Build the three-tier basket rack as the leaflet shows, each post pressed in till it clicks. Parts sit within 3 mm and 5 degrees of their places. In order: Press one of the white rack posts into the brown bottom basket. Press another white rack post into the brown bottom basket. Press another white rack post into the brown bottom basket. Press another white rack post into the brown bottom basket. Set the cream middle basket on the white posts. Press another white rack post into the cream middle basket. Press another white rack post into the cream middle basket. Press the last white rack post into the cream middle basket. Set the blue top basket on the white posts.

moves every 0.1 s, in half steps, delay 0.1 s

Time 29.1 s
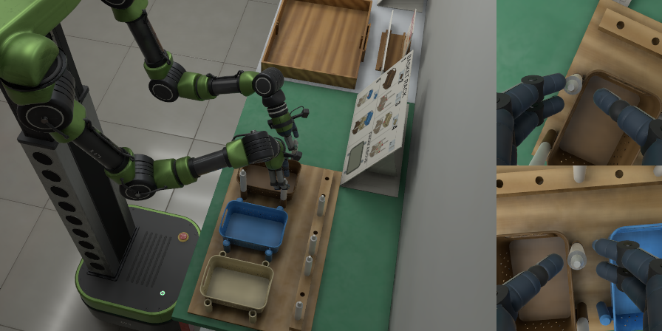C555 R527863493529595488476495403029t500477645i512522647m488523646e423830473 L534862529533594508508506400026t500522645i512479646m488479646e436835568

R486444399501510502500 L437480391490514501500
R484462388500518500500 L434504382490516501500
R483472384502526499500 L435518380487518500500
R483480384500532497500 L438524380487518500500
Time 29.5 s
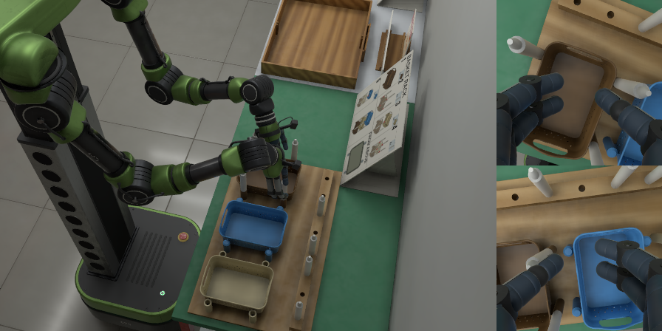C555 R525853476528595487470496405029t500477645i512522647m488523646e423830468 L524858511533594500500500400028t500523646i512478647m488479646e434835566

R484484382500536497500 L440526380487518500500
R483488384500538500500 L444528382487518500500
R483490381502538499500 L446530381487520500500
R483492381500540497500 L448532379487518500500
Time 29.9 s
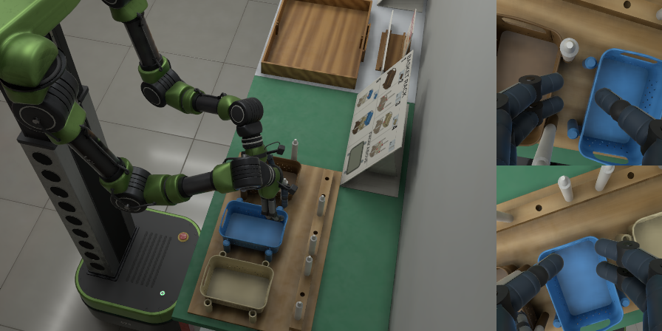C555 R522851456526595483451497413029t500477645i512522647m488523646e420831463 L514863490532594490489493401028t500523646i512478647m488479646e431835563

R483492381500540497500 L448532379487518500500
R484492382499540498500 L449534378487516500500
R483492384500538497500 L450534380490514501500
R484492382500536497500 L452534378493510501500
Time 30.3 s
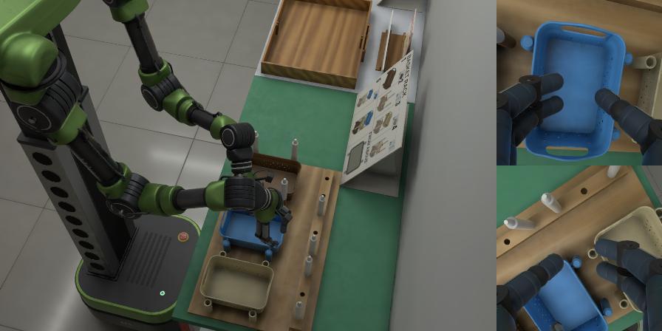C555 R519850436522595478432499427029t500477645i512522647m488523646e419831459 L506869469531593481479487403028t500523646i512478647m488479646e432834558

R482494386500534497500 L454534381
R485494392499530498500 L457532384
R485498408499522498500 L463530398
R486500425499514498500 L471528417497500500500
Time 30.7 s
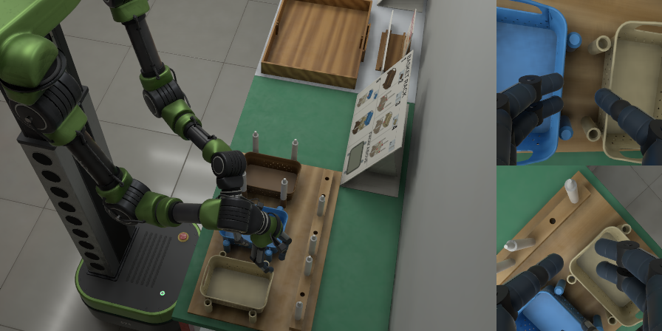C555 R517849416519595474419500441029t500477645i512522647m488523646e419830454 L498875448530593479476485404028t500523646i512478647m488479646e434832549

R491502450499508498500 L479522444
R495500475
R498500494
L498498501
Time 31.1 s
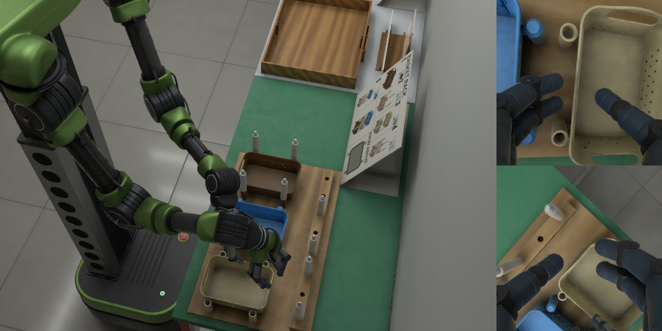C555 R516849407518595473416501446029t500477645i512522647m488523646e420830450 L495879439530593478476485404028t500523646i512478647m488479646e436829541

hold
hold
R498498501
hold
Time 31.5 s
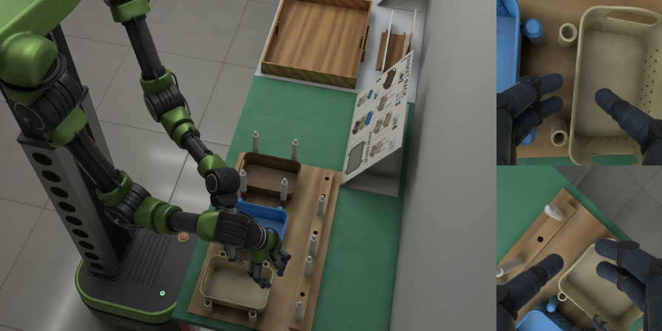C555 R516849407518595473416500446029t500477645i512522647m488523646e420830450 L495879439530593478476484404028t500523646i512478647m488479646e436829541

L500498503
hold
R500498506
hold
hold
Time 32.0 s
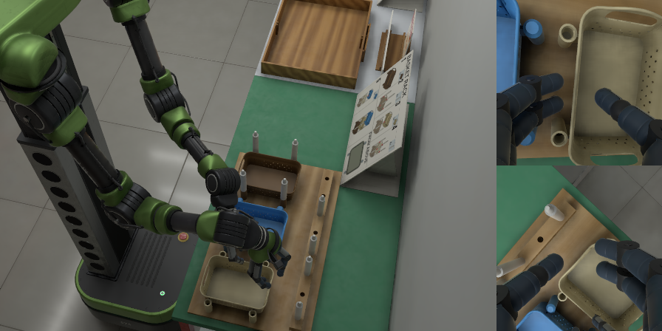C555 R516849407518595473416500446029t500477645i512522647m488523646e420830450 L495879439530593477476484404028t500523646i512478647m488479646e436829541

hold
L499518498
L497538497500502500500
L496558495
L496562493t500496500i500504500m500503500
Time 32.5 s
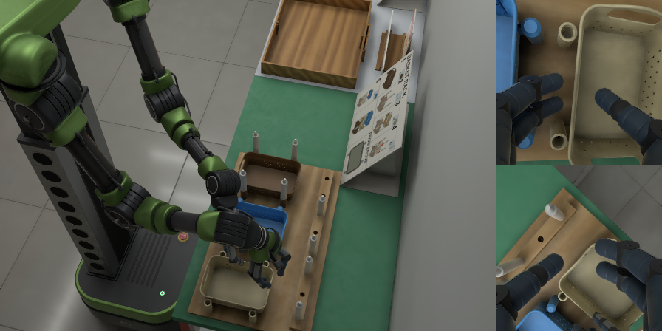C555 R516849407518595473416500446029t500477645i512522647m488523646e420830450 L495881438529593478476484404028t500523646i512478647m488479646e436828541

L496556495t500495500i500505500m500504500
L496546495t500495500
L497528500t500495500i500505500m500504500
L497512500t500495500i500505500m500504500
